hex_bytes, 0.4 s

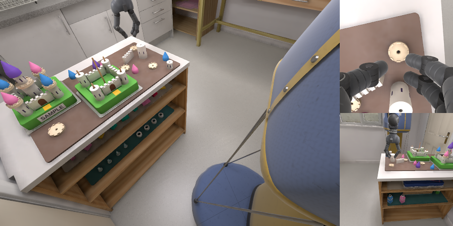R -257 394 891, -1 100 2, 85 0 53, 25, tips 0 -24 177, 15 23 178, -15 23 178. Camera 1305, -5 79 61, 100 6 0

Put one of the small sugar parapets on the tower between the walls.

830830A8C7F57BA82AD6D800800800800800800800800800
